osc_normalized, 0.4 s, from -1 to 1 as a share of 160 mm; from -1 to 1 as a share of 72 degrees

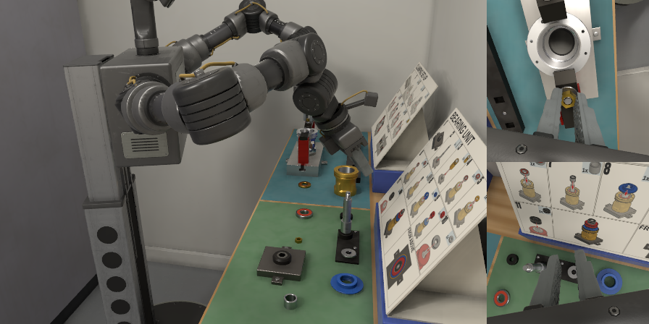R 550 -399 243, 54 8 -84, 14 -99 0, 19. L 565 281 159, 0 0 -100, -76 65 0, 16. Base. Camera 262 -1233 608, 3 93 -37, 100 -5 -4

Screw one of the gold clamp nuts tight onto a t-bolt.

[0.000, 0.000, 0.000, 0.000, 0.000, 0.000, 0.66, -0.002, 0.000, -0.001, 0.001, -0.002, -0.004, 0.51, 0.000, 0.000, 0.000]
